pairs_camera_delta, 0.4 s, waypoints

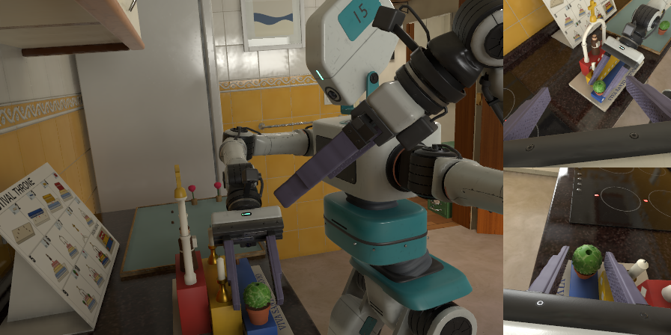R 10 215 673, 13 75 -65, -99 10 -9, 59. L 79 16 537, -60 58 55, 54 -22 81, 128. Base. Camera 450, -8 -97 -22

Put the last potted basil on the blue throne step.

R: position x=-2 y=-20 z=+9 rotation rx=+0.1 ry=+0.3 rz=+0.1 | L: position x=+0 y=+0 z=+1 | base forward=+0 left=+0 turn_left=+0.0
